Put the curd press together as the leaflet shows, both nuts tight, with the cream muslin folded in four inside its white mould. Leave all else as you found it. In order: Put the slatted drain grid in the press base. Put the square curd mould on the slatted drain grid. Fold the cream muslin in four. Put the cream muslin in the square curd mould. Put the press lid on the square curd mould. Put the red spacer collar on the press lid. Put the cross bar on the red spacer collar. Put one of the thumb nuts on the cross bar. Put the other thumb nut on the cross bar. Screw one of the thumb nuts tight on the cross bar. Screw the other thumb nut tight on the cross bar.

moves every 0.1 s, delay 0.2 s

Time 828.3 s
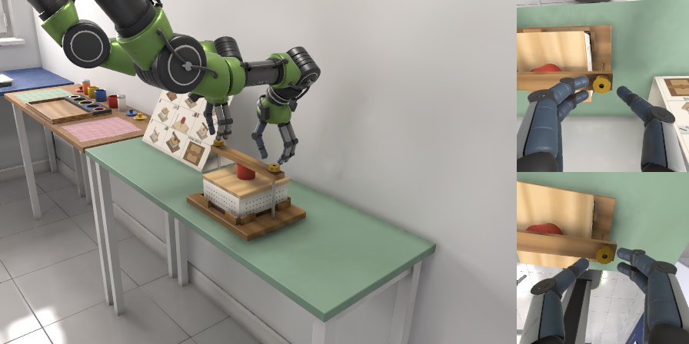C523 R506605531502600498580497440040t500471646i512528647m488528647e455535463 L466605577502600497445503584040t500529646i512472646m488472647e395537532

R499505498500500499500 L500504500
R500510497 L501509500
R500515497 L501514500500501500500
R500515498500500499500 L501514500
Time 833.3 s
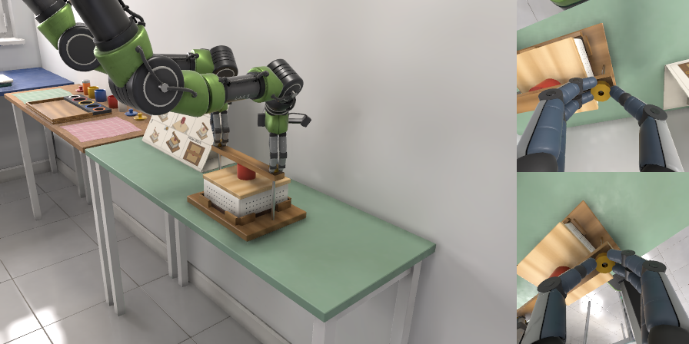C523 R507611530500600496510496401017t500483644i512514645m488520646e446543456 L467611577502600496468504594018t500518645i512483646m488481647e392539531

Rt500519491i500488495m500480491 Lt500483493i500512496m500517494
R499497499t500507498i500496499m500493498 Lt500494498i500504499m500506498
Rt500499500i500501500m500501500 Lt500501500i500499500m500499500
Rt500498500i500502500m500502500 Lt500502500i500498500m500498500
Rt500497500i500503500m500502500 Lt500503500i500497500m500497500
Rt500497500i500504500m500503500 L499499499t500504500i500497500m500497500
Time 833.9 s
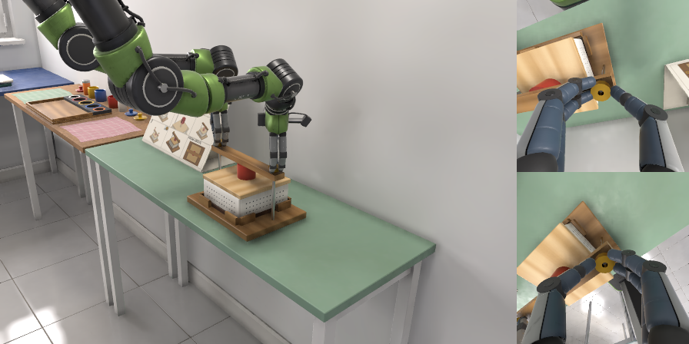C523 R507610530500600496509496400022t500480644i512516645m488522646e445543456 L467611577502600496468504595023t500520645i512481647m488479647e392539531

R498499499t500490500i500513500m500508500 L499499499t500511500i500489500m500491500
Rt500491501i500513501m500507500 Li500491500m500493499
Ri500509501m500504500
Lt500502500
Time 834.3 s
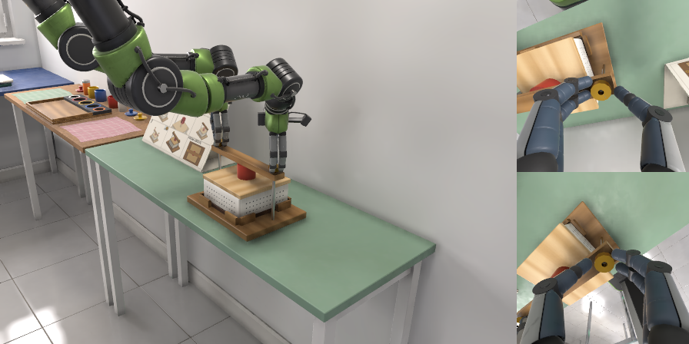C523 R507610530501600496509496400038t500472644i512526646m488529646e445543455 L467610577502600496468504595040t500529645i512472647m488472647e392539531

Lm500499500
hold
R499497499t500499500 L499497499
R499488499 L499488499
R498478498 L497477499
R493466494 L492466495
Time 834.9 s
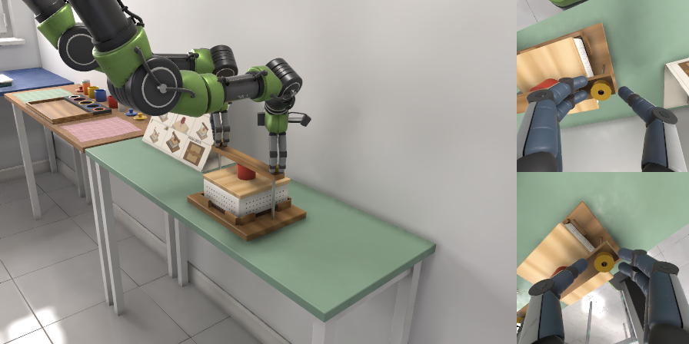C523 R507610530501600496509496400043t500469645i512529646m488530646e445543455 L467610577502600496468504595044t500531645i512470647m488470646e392539531

R485461489 L485461489
R474464480 L474465479
R464472472 L464472472
R458480467 L457480466
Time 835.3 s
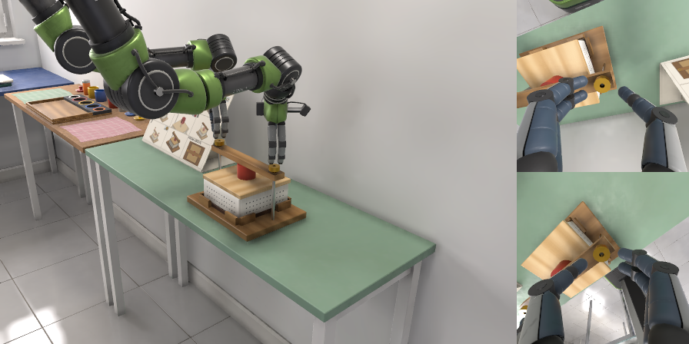C523 R504599527501600497509497400043t500469645i512529646m488530646e441546452 L464599575502600496468504595044t500531645i512470647m488470646e387542529

R456484465 L455484465
R460487469 L460488469
R467490475 L467491475
R479494484 L479494484
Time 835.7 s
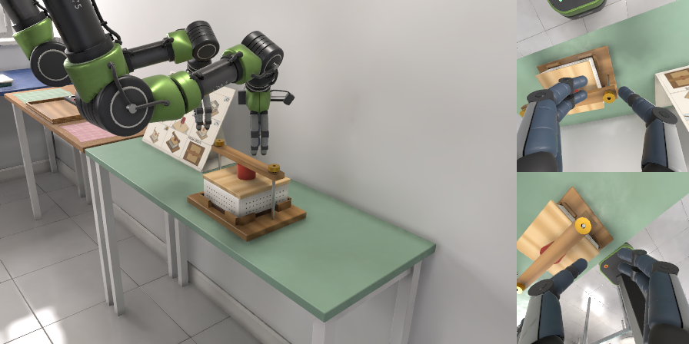C523 R491593517501600497509497400044t500469645i512529646m488530646e430551442 L450593564502600497468504595044t500531645i512470647m488470646e374549522

R489497492
hold
hold
hold
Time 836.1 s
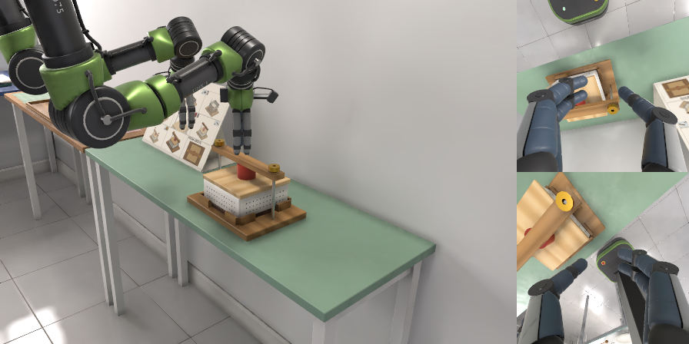C523 R485592513501600497509497400044t500469645i512529646m488530646e426552438 L445592560502600496468504595044t500531645i512470647m488470646e369550520

hold
hold
hold
hold
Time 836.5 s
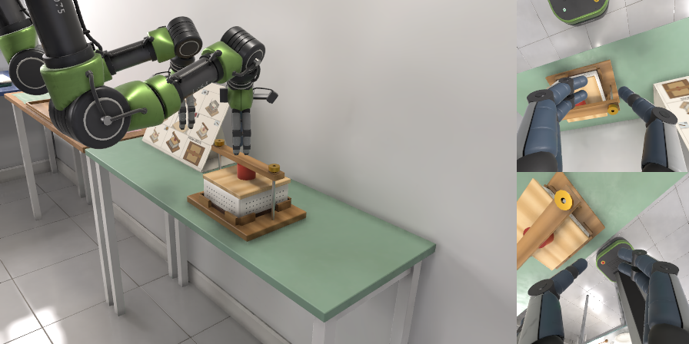C523 R485592513501600496509496400044t500469645i512529646m488530646e426552438 L445592560502600496468504595044t500531645i512470647m488470646e369550520

hold
hold
hold
hold
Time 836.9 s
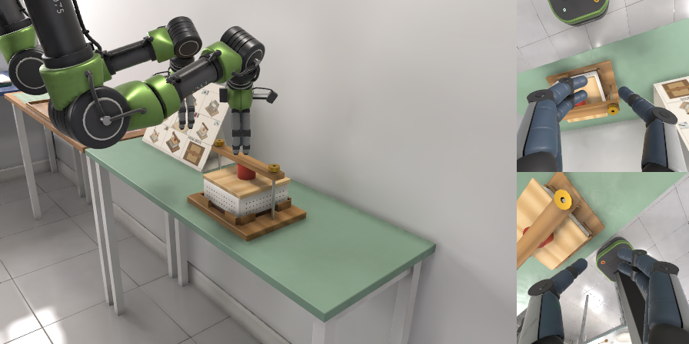C523 R485592513501600496509496400044t500469645i512529646m488530646e426552438 L445592560502600496468504595044t500531645i512470647m488470646e369550520

hold
hold
hold
hold
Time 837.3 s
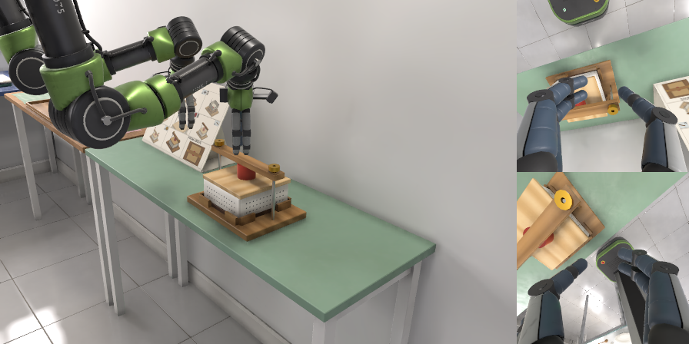C523 R485592513501600496509496400044t500469645i512529646m488530646e426552438 L445592560502600496468504595044t500531645i512470647m488470646e369550520

hold
